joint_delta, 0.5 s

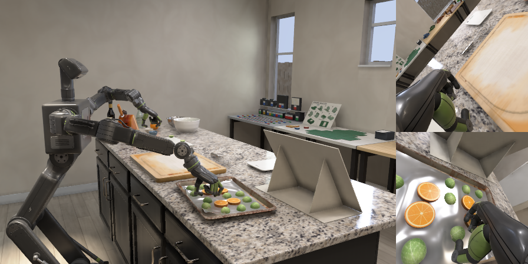R joints 90 45 -113 42 -81 39 -166, 663 -489 21, -1 0 -100, 97 -25 -1, 25, tips 16 19 106, 16 75 107, 6 44 73, -10 40 65, -21 39 59. L joints 132 72 -120 129 75 -70 58, 429 278 179, 0 1 -100, -100 1 0, 29, tips 16 -16 107, 16 -78 107, 7 -44 74, -10 -41 66, -21 -39 59. Torso joints 452. Base. Camera 469 -1796 534, 11 98 -18, 99 -12 0

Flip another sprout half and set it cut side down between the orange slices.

R469491509479508479488501t500499500i500500500m500500502r500500501l500500501 L500500500500500500500499t500500500i500500500m500500500r500500500l500499499 B500500500
